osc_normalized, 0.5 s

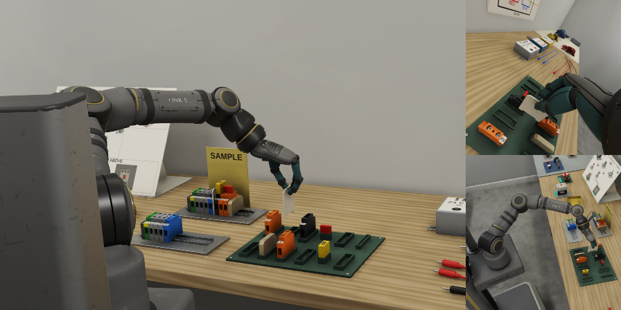R 574 -185 125, 25 -8 -97, -22 -98 3, 0, tips 12 35 104, 20 45 105, 4 45 105. Base. Camera -842 -444 555, 94 25 -24, 24 -97 -7

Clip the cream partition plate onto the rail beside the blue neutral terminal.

[-0.006, 0.711, -0.103, -0.042, 0.011, 0.046, 1.00, 0.000, 0.000, 0.000, 0.000, 0.000, 0.000, 0.000, 0.000, 0.000, 0.000, 0.000, 0.000]
